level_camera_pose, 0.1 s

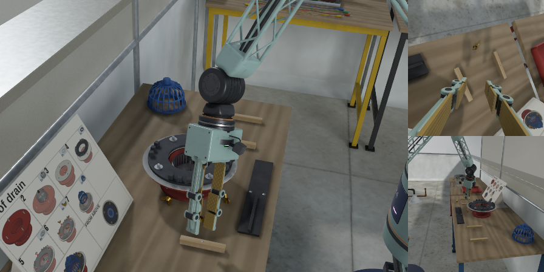R 41 835 875, -9 90 -43, -68 -37 -63, 50. Base. Camera 931, 3 55 83, 100 -5 0
R510709469491590457432463437050 B500500500

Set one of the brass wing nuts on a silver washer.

R517711460498595469451472417050
